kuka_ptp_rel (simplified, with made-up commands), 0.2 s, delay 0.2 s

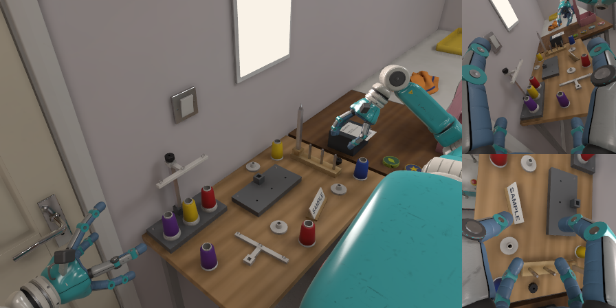R joints -7 68 44 117 -72 98 -117, 329 -455 216, 37 50 -78, 76 -64 -5, 70, tips 0 -46 123, 38 0 123, 0 38 123, -38 0 123. L joints 41 39 13 96 -62 89 -110, 462 245 324, 5 -99 -11, -94 -9 33, 126, tips 0 73 123, 73 0 123, 0 -73 123, -73 0 123. Torso joints 385. Base. Camera 5 450 821, 53 -62 -58, -79 -61 -5

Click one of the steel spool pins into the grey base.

R: PTP_REL {A1 2.11, A2 4.92, A3 -7.82, A4 -3.59, A5 -3.75, A6 -0.38, A7 -0.17}
R: GRIP(44.6)
R: SET_thumb({thumb_x 0.0, thumb_y 7.0, thumb_z 0.0})
R: SET_index({index_x 0.3, index_y 0.0, index_z 0.0})
R: SET_middle({middle_x 0.0, middle_y 0.3, middle_z 0.0})
R: SET_ring({ring_x -0.3, ring_y 0.0, ring_z 0.0})
L: PTP_REL {A1 -0.07, A2 0.02, A3 0.08, A4 0.08, A5 0.05, A6 0.01, A7 0.02}
